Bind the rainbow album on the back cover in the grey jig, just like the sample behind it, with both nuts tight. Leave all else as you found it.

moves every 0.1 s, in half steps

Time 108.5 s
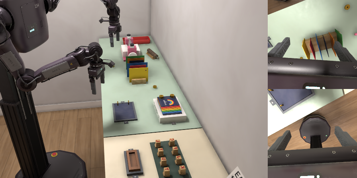C530 R450676557500600500473500404110e367648532 L466658676500600500527500596110e406546695

R497498498 L497498498
B504500506
B513501521
R500500500 B525503539
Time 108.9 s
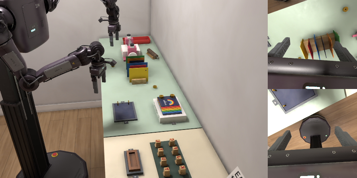C530 R453675560500600500478500403110e370648532 L464657680500600500522500597110e405546696

B533505551
B536505555
B533504550
B524503537
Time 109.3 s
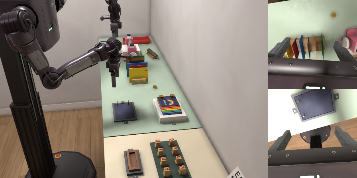C530 R473676577499600500493500400110e393648536 L465659697499600500507500600110e402546703

B511502518
L482488494
L484490495
hold
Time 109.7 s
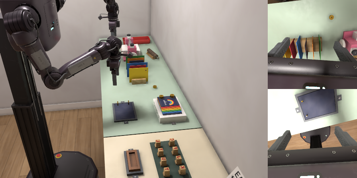C530 R472675578500600500495500400110e396648537 L462657698500600500505500600110e400545704

hold
hold
hold
hold
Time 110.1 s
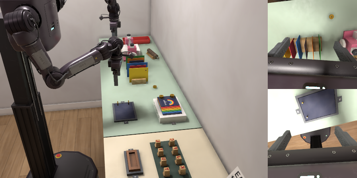C530 R474676579500600500495500400110e397648537 L464658699499600500505500600110e401546704

hold
hold
R510498497500498490460 L502502504492498494460
R533500500500496477460 L516510515481498488460
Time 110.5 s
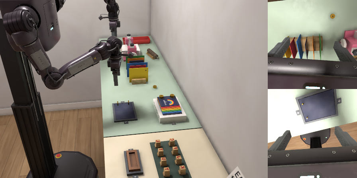C530 R475676579505600500496500400110e397648536 L464658699503600495505504600110e399547705

R556498502502492461460 L533520530467498478460
R570494503501486448500 L543526540457500465500
R569488505502480441460 L541532546454506455460
R565482507503476437460 L536534545459514449460
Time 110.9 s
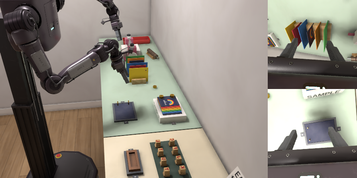C530 R490674580542591503508500400071e400648523 L473665709528589464513534593064e391559711

R554480508504472438460 L529538534469524444460
R543476513506468442464 L526542522481532443471
R525478516507464448500 L522546504491538443500
R510478520506462452500 L517550490498542446500
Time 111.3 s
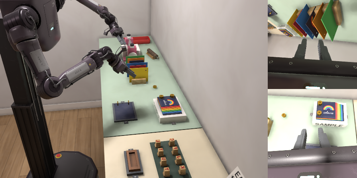C530 R498670584573566521531496405028e405642501 L479675713548566443551532580028e390578713

R490478523507460455500 L522548474507544448500
R474480525509456459500 L529542454514548448500
R456486525511452463500 L543534437524552448500
R440490523512450467500 L555528427533556447500
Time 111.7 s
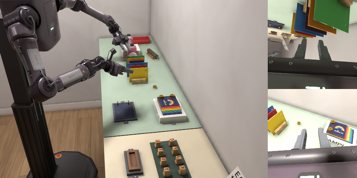C530 R492666590576541550559488420028e402636487 L488685703548555431583497556028e398596709

R428492519513450472500 L563524420540556447500
R420494513513452480500 L571518419544556448500
R411496508515454486500 L569516422551556453500
R408496503516458489500 L565512427555556457500
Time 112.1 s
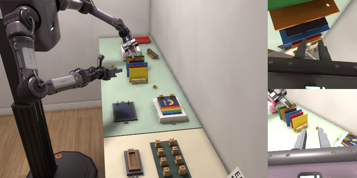C530 R474666592558524578581485444028e396630476 L503689686539563433588453507028e413599703

R422496497513466492500 L554508435561556463500
R444496495508476496500e498478479 L543504447564556468500
R468498496504486498500 L526500462564556475500
L512496477563558483500
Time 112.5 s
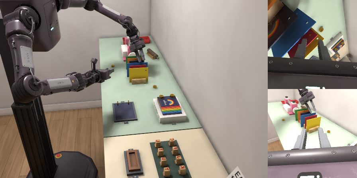C530 R464665592546518587589485456028e394625471 L512691675530583453566446447028e424593699

R498498499 L500490490564558488500
L490484503563556493500
L485478514561556496500
L482474521556554499500
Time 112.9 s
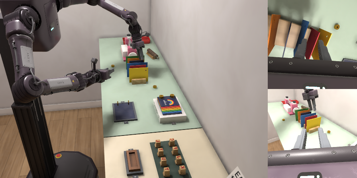C530 R464665592546518587589485456028e394625471 L510687677521597485531479407028e430584696

L483486522546546502500
L487504518533532502500
L493518510519518502500
L496522502
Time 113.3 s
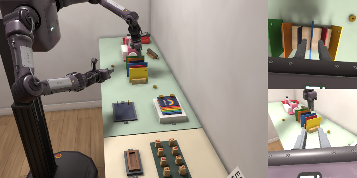C530 R464665592546518587589485456028e394625471 L508689681518598502510500401028e433581694

L496518499502500501500
hold
L497498498500500500500
hold
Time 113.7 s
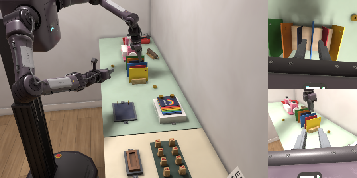C530 R464665592546518587589485456028e394625471 L508690681517599502510500401028e434582693

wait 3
R497498498 L497496498
L495496496
hold
hold
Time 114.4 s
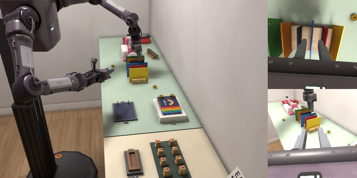C530 R464665592546518587589485456028e394625470 L508690681517599502510500401028e434582693

hold
L498508499
L497522498
L498534496
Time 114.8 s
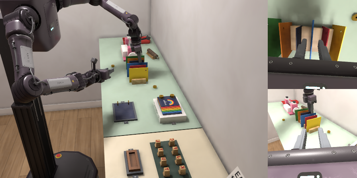C530 R464665592546518587589485456028e394625470 L508694680517599502510500401028e434583692

L498540496
L498536496
L497526498
L497512498
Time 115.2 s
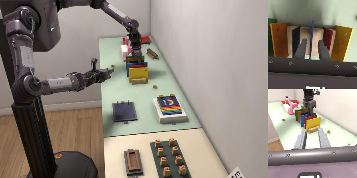C530 R464665592546519587589485456028e394625471 L508701680517599502510500401028e436588690

Le509498492
hold
hold
L497498498502500501472
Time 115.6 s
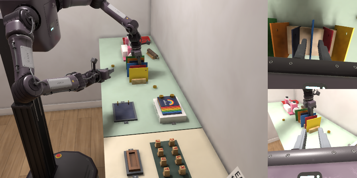C530 R464665592546518587589485456028e394625470 L508701680517599502510500401028e437587689

hold
hold
hold
hold
hold
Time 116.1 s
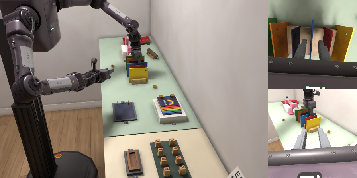C530 R464665592546518587589485456028e394625471 L508701680517599502510501401028e437587689

hold
hold
hold
hold
L498496496
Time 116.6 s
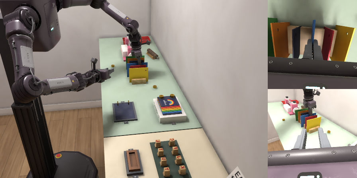C530 R464665592546518587589485456028e394625471 L508701680516599503511501401002e437587689

L498488496
L498476496498500499500
L498456496
L498434496
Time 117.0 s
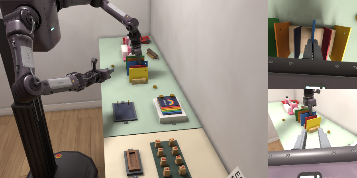C530 R464665592546518587589485456028e394625471 L508697680517599503511501401002e436584691

L497412498
L495396496
L490396487496494502500
L483410472492486504500
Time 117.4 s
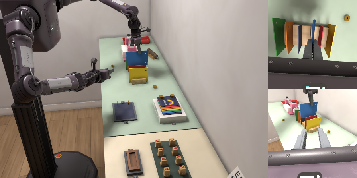C530 R464665591546518587589485456028e394625470 L508676679517599501512499401002e430576696

L469442444483472510500
L457472415474458515500
L447490397467450520500e501504498
L442498388465448523500
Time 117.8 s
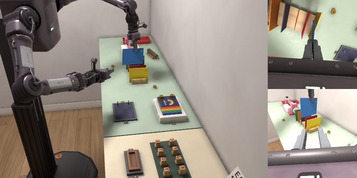C530 R464665592546518587589485456028e394625471 L499668662509599487541484410002e428574698

L441500385467446528500
L441500385470446530500
L443498389472450531500
L447498397473454532500
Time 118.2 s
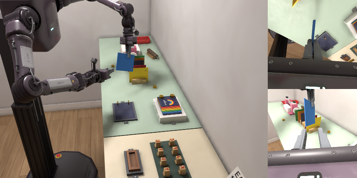C530 R464665591546518587589485456028e394625470 L487668638497594465576479438002e428579698

L459500421481466526500
L474500448487478518500
R504502511 L486498475493488510500
R512504527
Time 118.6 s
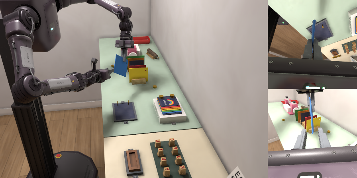C530 R464665592546518587589485456028e395626471 L481668626491589454589486456002e428582698

R520508543
R524510551
R521508546
R514504531
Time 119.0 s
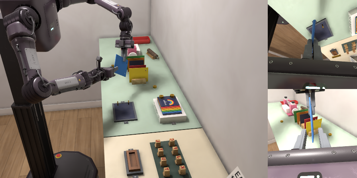C530 R470667602546518587589485456028e400632480 L481668626491589454589486456002e428582698

R506502515
hold
hold
hold
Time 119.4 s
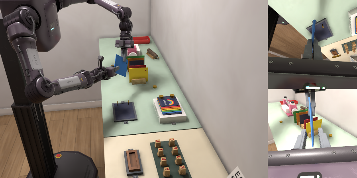C530 R471668605546518587589485456028e401633482 L481668626492589454589486456002e428582698

R497498498500500500472
hold
hold
hold
hold
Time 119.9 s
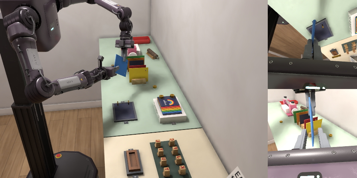C530 R471668604546519587589485456020e401633481 L481668626492589454589486456002e428582698

hold
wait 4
L497498498500500500526
hold
hold
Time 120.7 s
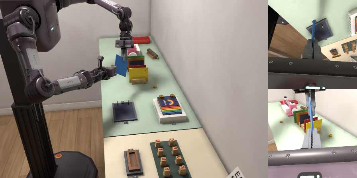C530 R471668604546519587589485456002e401633481 L481668626492589454589486456002e428582698

hold
hold
hold
hold
hold
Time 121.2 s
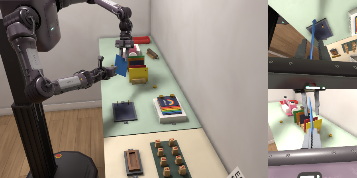C530 R471668604546519587589485456002e401633481 L481668626492588454589486456028e428582698

R498502496 L499494502
R497508490502500501500 L499484504e506488499
R496520475506502509500 L500480503502500497500
R498534456512504524500 L502484491503498492500
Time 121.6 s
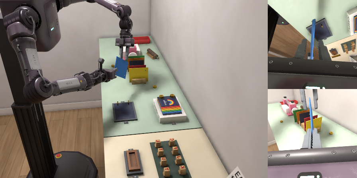C530 R471671601546519587589492455002e400632481 L482665627493589455589485456028e428580698

R503544437521504541500 L503500470507498488500
R508550423529504557500 L504522445510496480500
R513554412533506570500e489488484 L504540428512496477500
R515554411533508572500e494490488 L506546422514494475500
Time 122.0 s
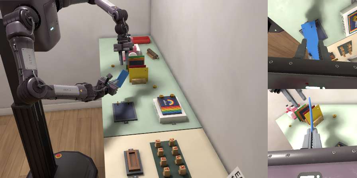C530 R473682584541519589579541455002e396630477 L483671614508592462587475457028e431582696

R513554412532508574500 L507546420514494475500
R512554414532508574500 L505546421514494475500
R512552414529508574500 L503546422512494474500
R512552414529508574500 L505546424514494475500
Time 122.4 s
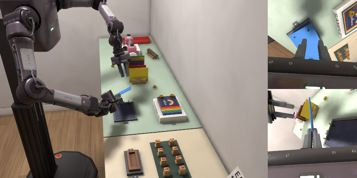C530 R476695565535520591540585466002e395630476 L485682597526592472583464458028e441589684

R513550422524508568500 L507544425514496475500e548534413
R511548438519506557500 L505544424515496474500e544534405
R506536459514504538500 L505544426515494476500e536538399
R502524481507502518500 L504542428514494478500e526542396
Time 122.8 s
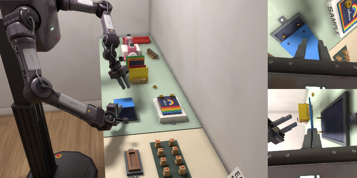C530 R479704552532520593504597478002e400632480 L487692580543589484577454456028e450597664

R498514496 L502534441513496480500e515536411
R496504502 L500522460509498484500e507526435
L500512480504498491500e502514464
L498504496
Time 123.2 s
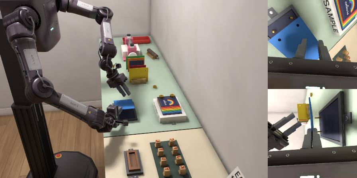C530 R479706552532520593503598478002e401632481 L487697572552585490574450454028e452603649

hold
hold
hold
hold
hold
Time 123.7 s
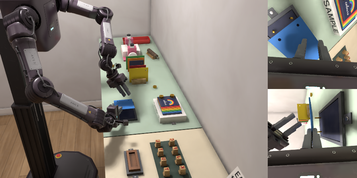C530 R479706552531520593504597478002e401632481 L487697572552585490574450455028e452603649

R496496505 L498498503
hold
hold
R499498502
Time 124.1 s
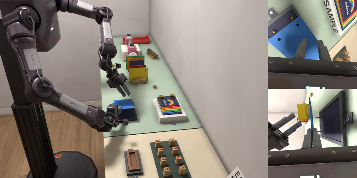C530 R479705552532520593504597478002e401632481 L487697572552585490574450455028e452603649

hold
R498498503
R497500510
R498502519
R498504526
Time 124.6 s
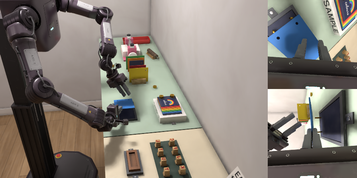C530 R479706554532520593504597478002e401632482 L487697572552585490574450455028e452603649

R498506526
R497506518499500502500
R497506508
R498502503
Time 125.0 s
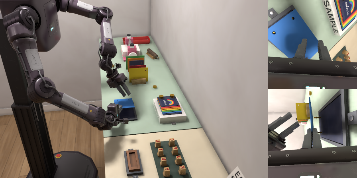C530 R479708558531521593503597477002e402634484 L487697572552585490574450455028e452603649

hold
hold
hold
R499500502
R499504502
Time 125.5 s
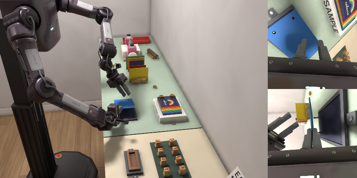C530 R479708557531520593503597478002e402634484 L487697572552585490574450455028e452603649

R498506503
R496508502
R497510500
R499514502
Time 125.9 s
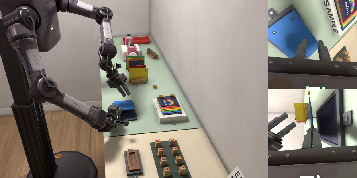C530 R479711557531520593503597478002e403634486 L487697572552585490574450455028e452603649

R498514503
R498512503
R499510502
hold
